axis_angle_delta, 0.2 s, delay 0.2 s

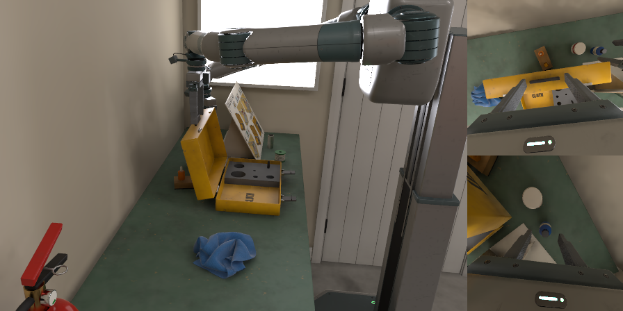R 698 -395 110, 0 0 -100, 72 -69 0, 70. L 668 -118 276, -1 0 -100, 0 -100 0, 102. Base. Camera 380 1325 738, 10 -92 -38, -99 -12 3

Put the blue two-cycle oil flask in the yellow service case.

right position: 0.0 0.0 -0.1; rotation: -0.25 -0.94 -0.23 0.2
left position: 0.0 0.0 -0.5; rotation: 0.26 -0.96 0.14 0.3; gripper: 9.8
base: 0.0 0.0 0.0
